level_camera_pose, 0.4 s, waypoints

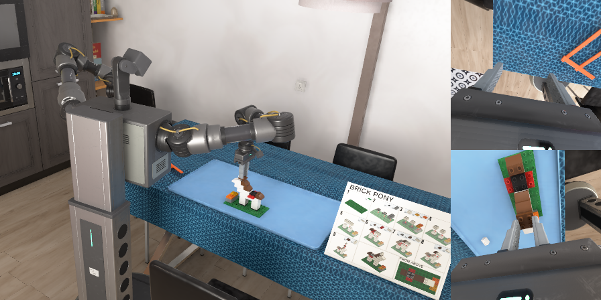R 139 864 1659, 0 100 0, -56 0 -83, 25. L -527 838 2053, 0 100 0, 83 0 -55, 85. Base. Camera 1025, 3 41 91, 100 -7 0
R535716665500600500444500417025 L368709763500600500583500445085 B500500500

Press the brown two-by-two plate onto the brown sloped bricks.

R535717665500600500444500417013
